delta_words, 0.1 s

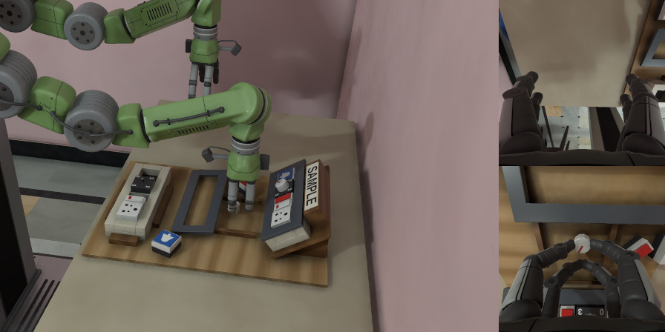R 32 765 968, 1 100 0, 7 0 100, 17, tips 18 -16 145, 18 18 145, -18 4 145, -18 -4 145. L -76 655 1299, 0 100 0, -11 0 -99, 126, tips 18 74 147, 18 -74 147, -18 -74 147, -18 74 147. Base. Camera 805, 4 56 83, 100 -6 0

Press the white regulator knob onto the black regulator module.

R left 23 up 38 away 5 ccw 16 close 15t500541471i500445452m500451447r500551444 L right 0 tipaway 0 B500500500
